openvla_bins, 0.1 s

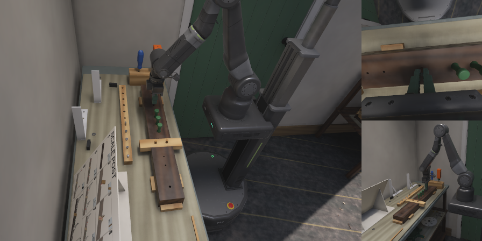R -126 -95 1192, -17 70 69, 20 71 -67, 7. Base. Camera 871, 17 -70 -69

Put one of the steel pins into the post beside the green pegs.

128 128 128 128 128 128 1 128 128 128
